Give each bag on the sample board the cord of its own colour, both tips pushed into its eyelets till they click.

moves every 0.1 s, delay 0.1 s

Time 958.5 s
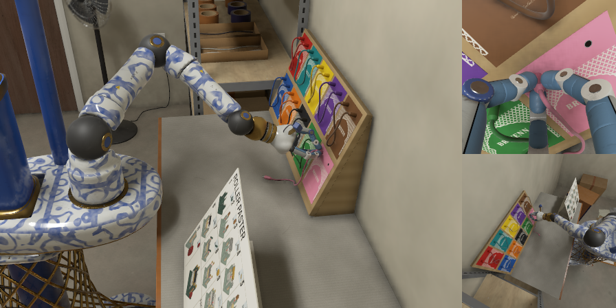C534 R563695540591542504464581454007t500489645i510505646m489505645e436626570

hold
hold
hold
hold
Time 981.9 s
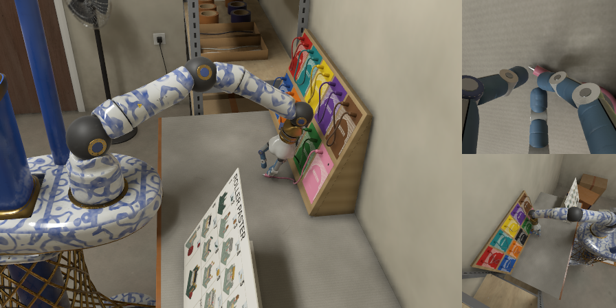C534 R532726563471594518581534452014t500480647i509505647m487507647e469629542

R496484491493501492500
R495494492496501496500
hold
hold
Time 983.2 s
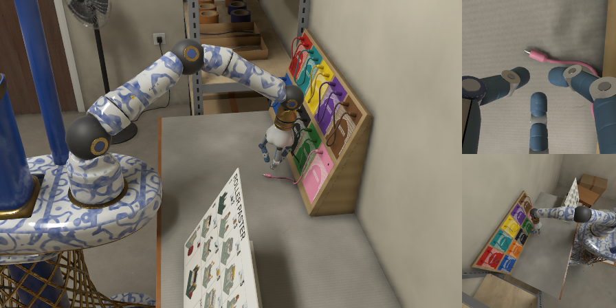C534 R533719561484598510584519450022t500481647i517510647m484509647e462621546

R484532496504491514500
R482537494504491516500
R478536492504493516500
R478530489502497511500
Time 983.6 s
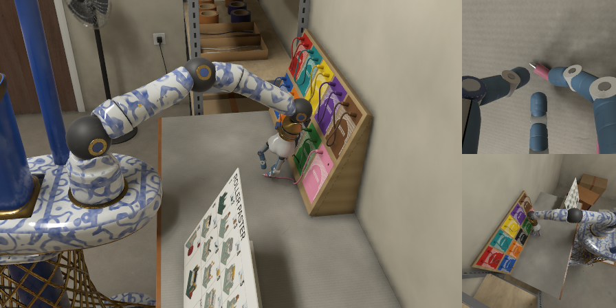C534 R531729563467594512586535464022t500481647i517510647m483509647e470632543

R479523487
R480517486498503505500
hold
hold
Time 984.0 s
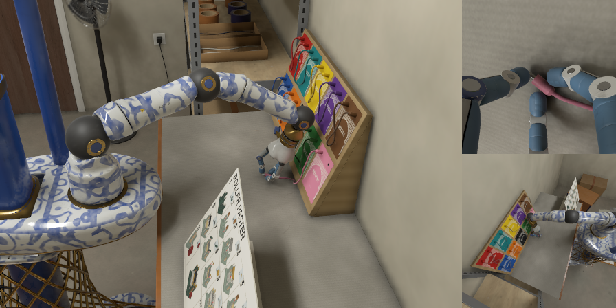C534 R530733564463592513587539469020t500481647i515508646m484508646e473639541

Rm500503501
hold
R481511485498506505500i502503502m500504501
R481510485498508505500i503503502
R482511485i503503502m500504501
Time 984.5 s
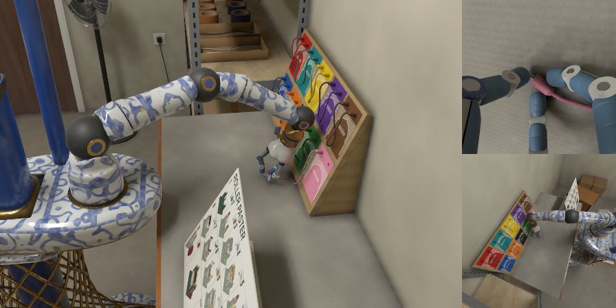C534 R530733564463592514586539468021t500481647i515509646m484509646e473639541

R482513484
Rm499503501
hold
hold
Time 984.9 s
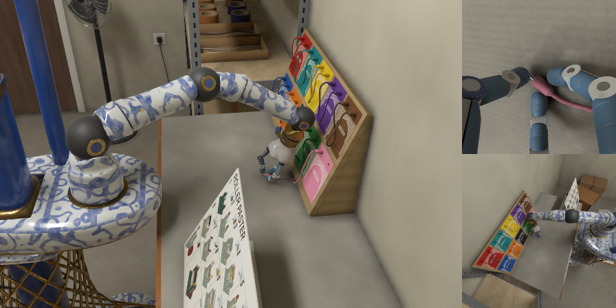C534 R530733564464592515586539467021t500481647i516509646m484509646e473639541

Rt500496500i488494498m512493498
Ri489495499m511494499
Rm508495500
Ri496501501m503501501
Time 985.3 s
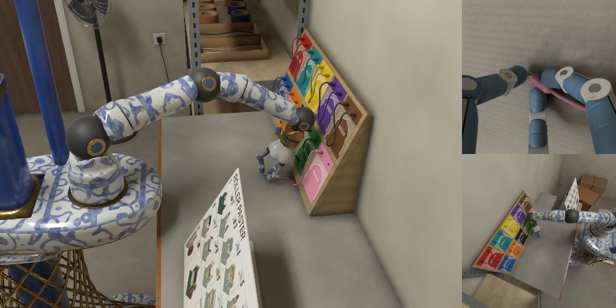C534 R531733564464592515586539466015t500478647i511504647m489504647e473639541

Ri496503500m503503500
hold
Ri497503500m503503500
hold
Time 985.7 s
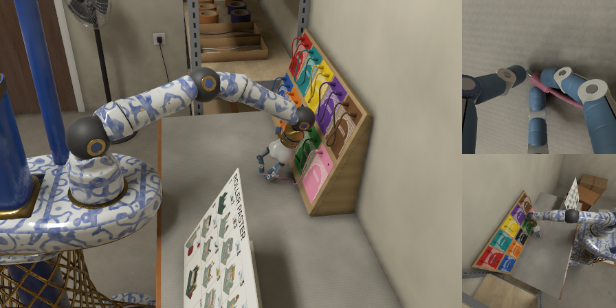C534 R530733564464592515586539466015t500477647i511504648m489505648e473639541

hold
R481511485
R481509485
R481507485
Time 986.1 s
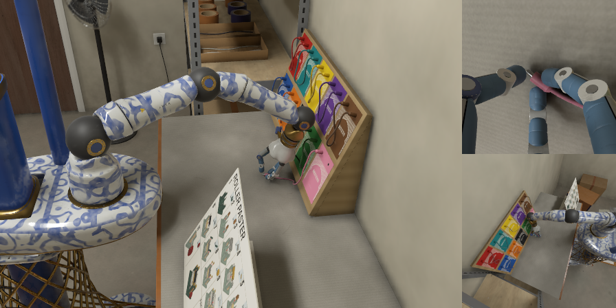C534 R530732564464592515586539466016t500477647i512505648m489506649e473639541

R481505485i495499499m504500499
R481504485i493497498m506497498
R482504485i491496498m508496498
R482506485i491496498m509496498
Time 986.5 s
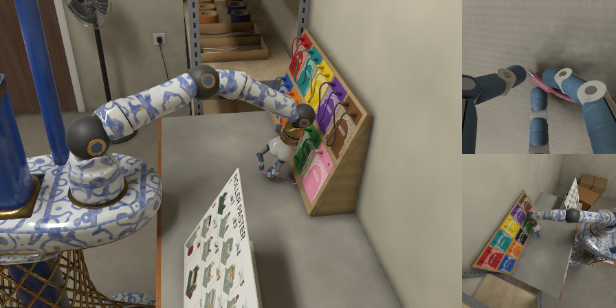C534 R530730564464592515586539466016t500477647i511506649m488506649e473637541

hold
Ri492499497m508498497
hold
hold
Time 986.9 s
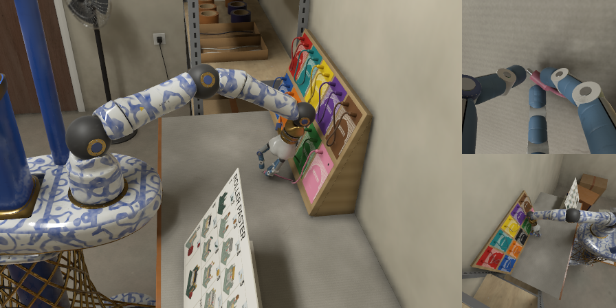C534 R530729564464592514586539466015t500477647i511504650m489504650e473636541

hold
R479510488500511506500
R476508491503518507500
R474506493505523508500
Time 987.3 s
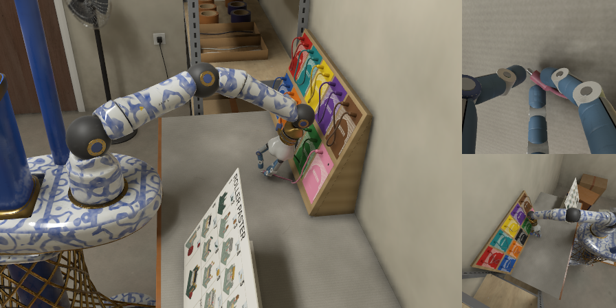C534 R529729564463591520582542460015t500477647i511504650m489504650e472635541

R474505494506527509500
R475505497507527510500
R478504499507524510500
R483505501505516507500
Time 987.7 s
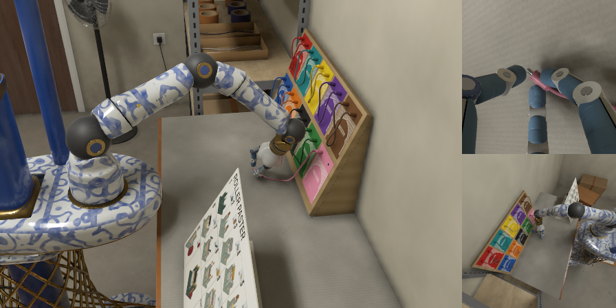C534 R521730565465583543557555439015t500477647i511504650m489504650e471627537

R488506502502508504500
R493505504
R496504503
hold
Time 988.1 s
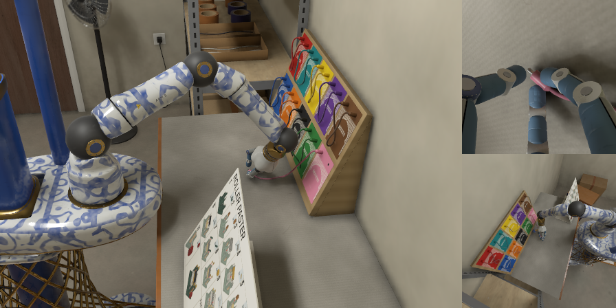C534 R517732567465580549546560435015t500477647i511504650m489504650e471625536

R498501501
hold
hold
R498501499504500502500
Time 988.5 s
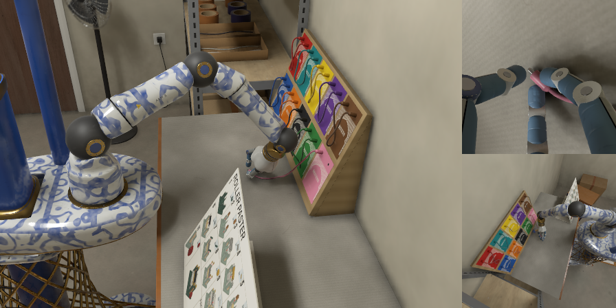C534 R517732567465580549546560435014t500477647i511504650m489503650e471625536

R498502499508500505500
R499503498509500506500
R498503497508500505500
R496503498505500503500
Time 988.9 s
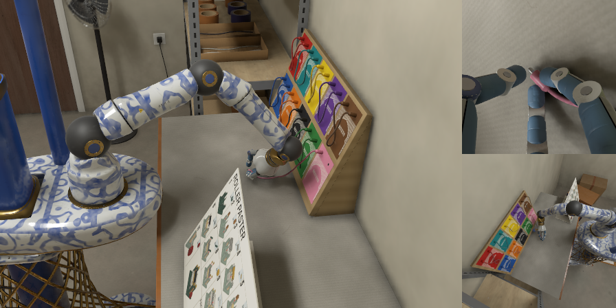C534 R517732567460572557542570442014t500477647i511503650m489503650e475629532

hold
R497502499500501501500
hold
hold
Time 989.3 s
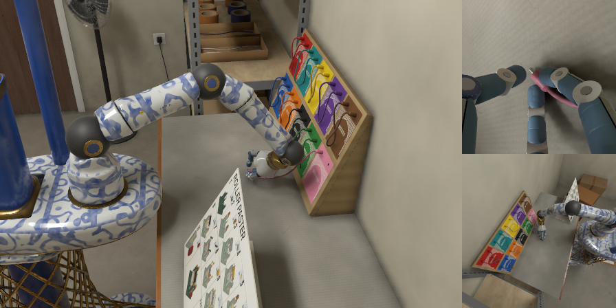C534 R517732567458569559540572443014t500477647i511503650m489503650e477631530

R496502499t500509500i494500495m507500495
Ri493500495m508500495
hold
Rm507501497
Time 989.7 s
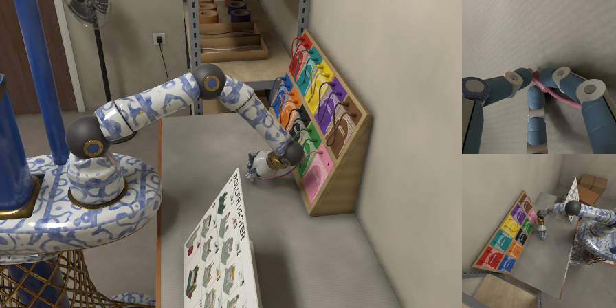C534 R517733567458569559540572443009t500485647i511503648m489503648e477631530

Rt500501500
Ri493500498
hold
hold
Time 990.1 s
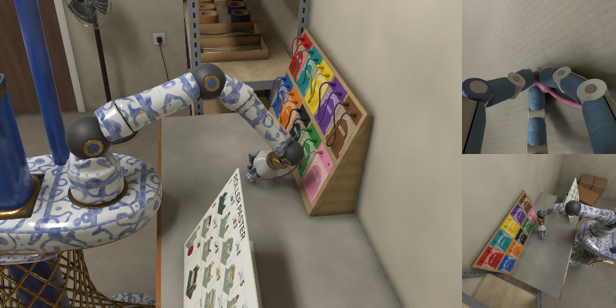C534 R517733567458569559540572443008t500486647i511503648m489503648e477631530

hold
R497502499
R496503499
R496503499
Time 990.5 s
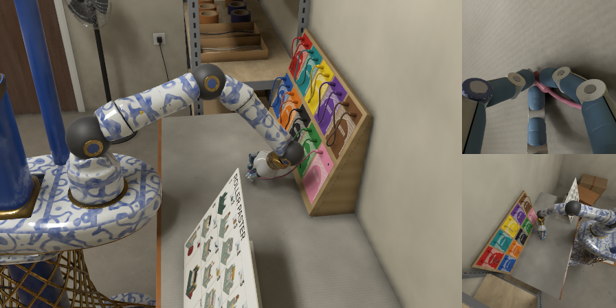C534 R517733567458569559540572443008t500486647i511503648m489503648e477631530

hold
hold
Ri491499495m510498494
Ri487498493m514497492
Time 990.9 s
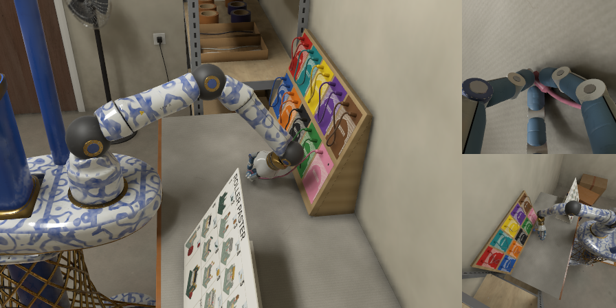C534 R517733567458569559540572443008t500486647i511502648m489502647e477631530

Ri487498493
Rm513499494
Ri488499494
hold
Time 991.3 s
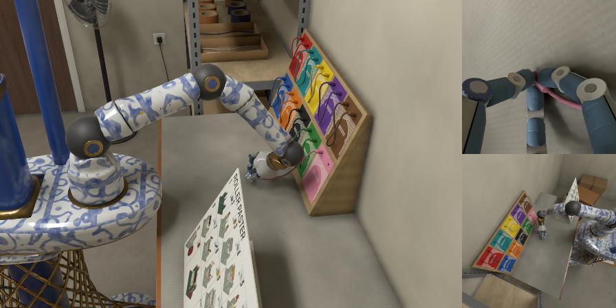C534 R517733567458569559540572443007t500486647i511502647m490501646e477632530

Rt500501499
hold
hold
R497498499
R497494499
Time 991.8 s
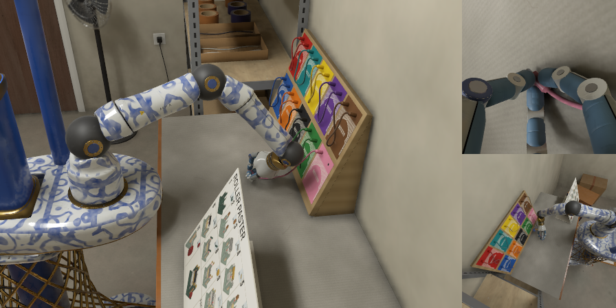C534 R517733567458569559540572443007t500487646i511502646m490501646e477632530

R497491498500500500500
R497489497
R498488496
R498489496
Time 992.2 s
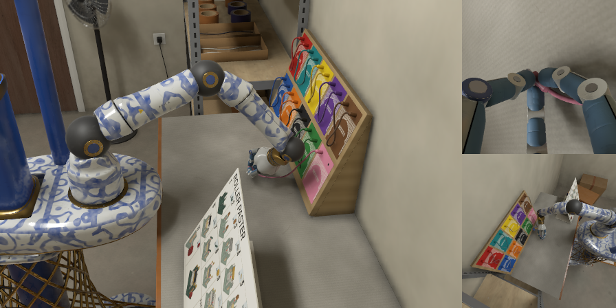C534 R517728566459569559541572444007t500487646i511502647m490502646e476629530

R497494497
R496499498
hold
hold
R502497493497509504500
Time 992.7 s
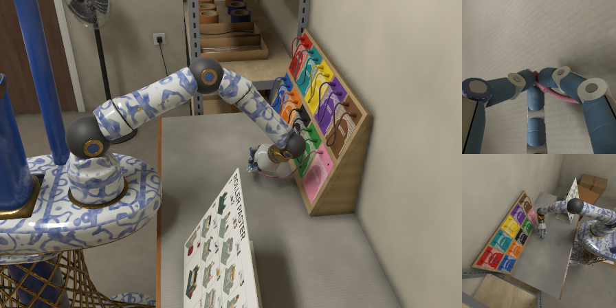C534 R518726566458569559540572444007t500487646i511502647m490502646e475626530

R508492486495518507500
R513487481494524509500
R515485478494528512500
R515485477495530514500
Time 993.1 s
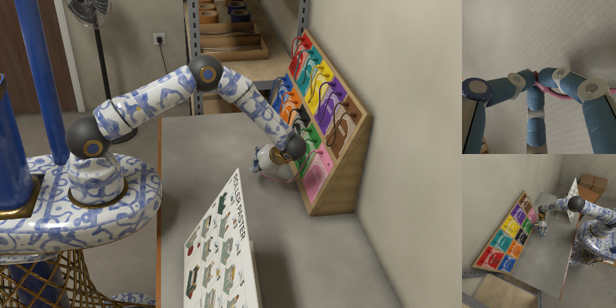C534 R522722561466570563519571432007t500487646i511502647m490502646e475623527

R516485477496530514500
R516486478497530514500
R516486478498530515500
R516485477499529516500
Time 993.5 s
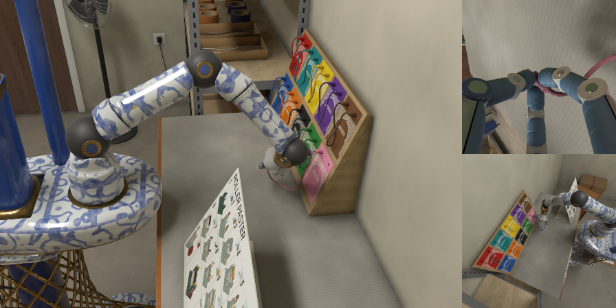C534 R530716551482568571470565430007t500487646i511502647m490502646e474618521

R515485477500529516500e512517488
R514484478502529516500e511516489
R514483478503529516500
R513482478504528517500
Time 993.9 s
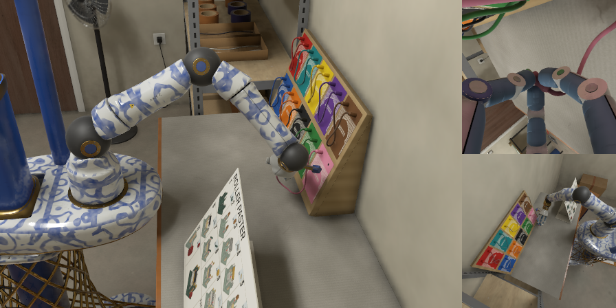C534 R538709541498565576428551454007t500487646i511502647m490502646e474614516

R512480479506528517500
R511480479507528517500
R511480480509527517500
R511480479510527517500
